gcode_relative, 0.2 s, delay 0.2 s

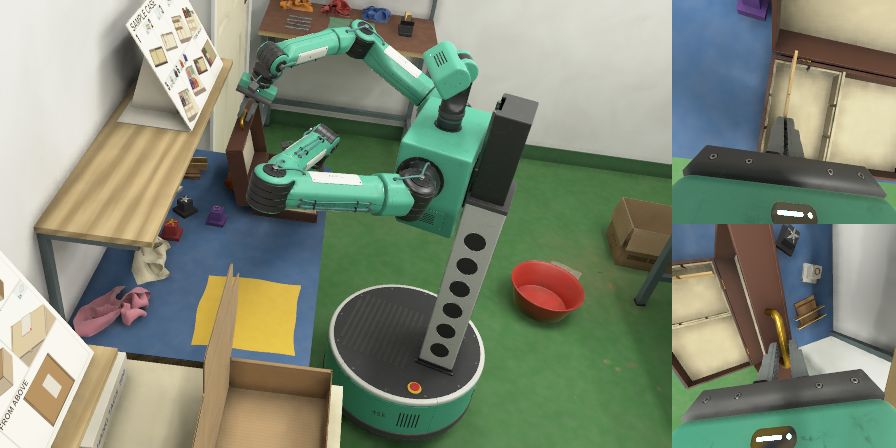R 653 97 1030, 33 11 -94, 89 29 35, 16. L 441 168 864, 33 10 -94, 31 -95 1, 3. Base. Camera -142 1690 2007, 22 -76 -61, -92 -36 13

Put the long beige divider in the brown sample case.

T2 G91 G1 X0.7 Y-4.1 Z-1.0 A0.0 B0.0 C0.0 S0.0
